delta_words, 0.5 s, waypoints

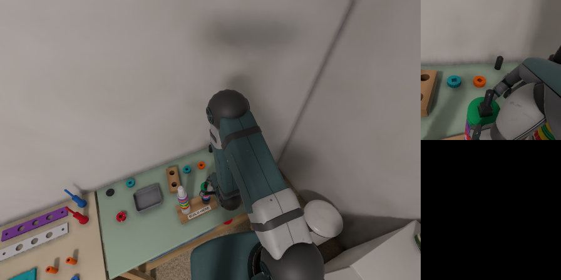R -18 860 419, -47 88 9, 20 0 98, 25, tips 15 19 124, 15 74 125, 6 44 63. Base. Camera 1033, 0 78 63, 100 0 0

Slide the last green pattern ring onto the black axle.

R down 14 tipaway 0 close 15t500501500i500499500m500500500 B500500500
